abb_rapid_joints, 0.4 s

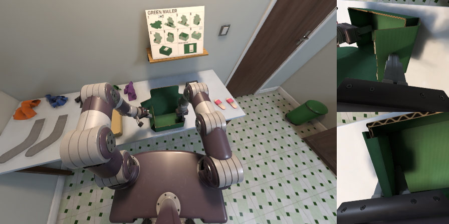R joints -11 72 6 80 0 22 -3, 502 -106 799, 0 0 -100, -23 97 0, 13. L joints 11 12 66 83 81 34 -77, 437 136 938, 29 -51 -81, -9 83 -55, 0. Torso joints 789. Base. Head 0 57. Camera 12 1 1651, 54 0 -84, 0 -100 0
T_ROB_R: MoveAbsJ [-10.6,71.9,5.9,79.9,0.2,22.1,-2.6], vmax, fine, tool0;
T_ROB_R: g_MoveTo 13.1;
T_ROB_L: MoveAbsJ [10.8,12.1,66.4,82.6,81.5,33.9,-76.6], vmax, fine, tool0;
T_ROB_L: g_MoveTo 0.0;
Set_torso [788.9];
Set_base [0.0,0.0,0.0];
Set_head [0.1,57.1];

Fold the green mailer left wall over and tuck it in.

T_ROB_R: MoveAbsJ [-10.6,71.2,7.8,78.8,0.2,21.9,-3.1], vmax, fine, tool0;
T_ROB_R: g_MoveTo 7.3;
T_ROB_L: MoveAbsJ [2.0,28.8,53.0,81.6,72.7,24.9,-58.4], vmax, fine, tool0;
T_ROB_L: g_MoveTo 36.9;
Set_head [0.2,57.1];
